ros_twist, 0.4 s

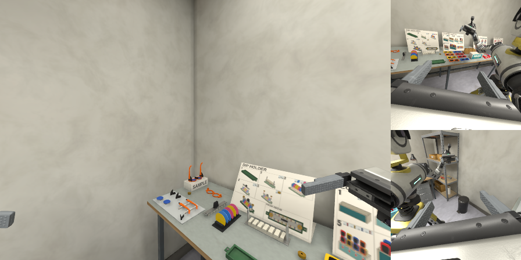R 324 -229 408, 0 98 -21, 97 5 23, 110. L 280 259 401, 24 -95 -19, -97 -24 -5, 110. Base. Head -2 2. Camera 130 -4 542, 100 -3 -4, -3 -100 0

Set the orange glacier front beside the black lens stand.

right_twist: {linear: {x: 0.000, y: 0.000, z: 0.000}, angular: {x: 0.00, y: 0.00, z: 0.00}}
right_gripper: {position: 0.110}
left_twist: {linear: {x: -0.001, y: 0.002, z: 0.000}, angular: {x: 0.00, y: 0.00, z: 0.00}}
left_gripper: {position: 0.110}
cmd_vel: {linear: {x: 0.222, y: 0.026}, angular: {z: 0.562}}
head: {pan: 0.00, tilt: 0.00}
